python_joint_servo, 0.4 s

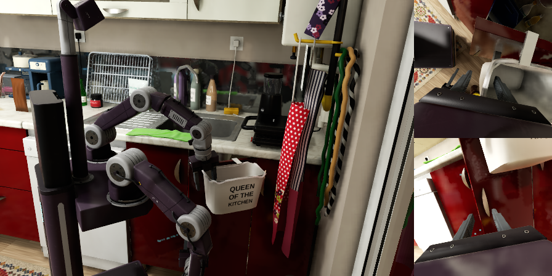R joints 57 112 75 63 87 -6, 333 -178 579, 49 87 0, 87 -49 0, 49. L joints -52 45 74 -16 60 138, 402 -146 802, 20 12 -97, 96 -20 17, 61. Torso joints 497. Camera -228 -1145 1412, 50 80 -32, 85 -52 4
right.servo_j([0.987, 1.948, 1.304, 1.102, 1.522, -0.102])
right.gripper.move(0.049)
left.servo_j([-0.901, 0.787, 1.284, -0.271, 1.056, 2.415])
left.gripper.move(0.061)
torso.move(0.497)

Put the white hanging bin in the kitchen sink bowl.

left.servo_j([-0.902, 0.791, 1.278, -0.270, 1.060, 2.414])
left.gripper.move(0.000)
